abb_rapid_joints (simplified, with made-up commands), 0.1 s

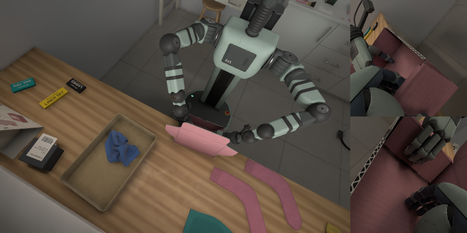R joints 108 20 39 90 6 -17 -84, 516 -40 755, 0 0 -100, 25 97 0, 61, tips 13 3 104, 17 76 105, 3 78 105, -11 76 102. L joints 99 43 63 99 32 -20 -112, 474 103 772, 1 -4 -100, -8 100 -4, 36, tips 13 -18 104, 18 -65 105, 3 -68 105, -10 -68 102. Torso joints 624. Base. Camera 915 -48 1664, -44 -11 -89, -45 88 11
T_ROB_R: MoveAbsJ [108.4,19.7,39.0,90.1,6.4,-17.2,-84.0], v10, fine, tool0;
T_ROB_R: g_MoveTo 61.1;
T_ROB_R: Set_thumb [12.9,3.1,104.4];
T_ROB_R: Set_index [17.3,75.7,105.1];
T_ROB_R: Set_middle [3.4,78.0,105.1];
T_ROB_R: Set_ring [-10.6,76.2,101.8];
T_ROB_L: MoveAbsJ [99.0,42.5,63.5,99.1,32.5,-20.5,-111.9], v10, fine, tool0;
T_ROB_L: g_MoveTo 36.0;
T_ROB_L: Set_thumb [13.1,-18.1,104.3];
T_ROB_L: Set_index [17.9,-65.1,105.0];
T_ROB_L: Set_middle [3.4,-68.3,105.3];
T_ROB_L: Set_ring [-10.1,-67.8,101.9];
Set_torso [624.5];
Set_base [0.0,0.0,0.0];

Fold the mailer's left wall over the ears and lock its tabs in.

T_ROB_R: MoveAbsJ [107.8,18.6,38.7,89.1,7.4,-17.8,-83.6], v60, fine, tool0;
T_ROB_R: g_MoveTo 64.5;
T_ROB_R: Set_thumb [13.1,3.3,104.4];
T_ROB_R: Set_index [17.5,76.1,105.1];
T_ROB_R: Set_middle [2.3,84.6,106.2];
T_ROB_R: Set_ring [-10.6,76.4,101.8];
T_ROB_L: MoveAbsJ [99.4,40.8,64.5,98.5,36.7,-19.4,-111.5], v80, fine, tool0;
T_ROB_L: g_MoveTo 28.3;
T_ROB_L: Set_thumb [13.1,-22.6,103.2];
T_ROB_L: Set_index [17.9,-61.1,104.9];
T_ROB_L: Set_middle [3.3,-64.7,104.4];
T_ROB_L: Set_ring [-10.2,-67.1,101.8];
Set_torso [622.9];
